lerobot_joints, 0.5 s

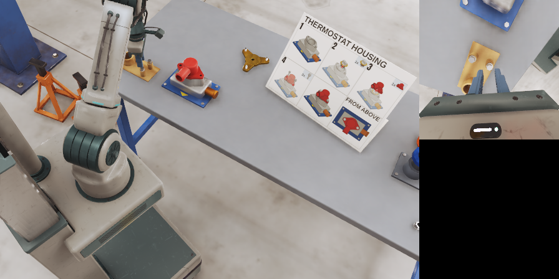R joints -26 43 21 104 -24 38 107, 441 344 80, 1 0 -100, -71 -70 0, 24. Torso joints 514. Base. Camera -93 -567 1144, 38 38 -84, 73 -68 2
{"j1.pos": -26.5, "j2.pos": 42.9, "j3.pos": 21.0, "j4.pos": 103.5, "j5.pos": -23.8, "j6.pos": 37.7, "j7.pos": 106.9, "grip.pos": 21, "t1.pos": 513.9, "forward.pos": 0.0, "left.pos": 0.0, "turn_left.pos": 0.0}

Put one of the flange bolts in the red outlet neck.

{"j1.pos": -27.7, "j2.pos": 45.4, "j3.pos": 19.3, "j4.pos": 103.8, "j5.pos": -24.8, "j6.pos": 34.7, "j7.pos": 107.8, "grip.pos": 21, "t1.pos": 513.9, "forward.pos": 0.0, "left.pos": 0.0, "turn_left.pos": 0.0}
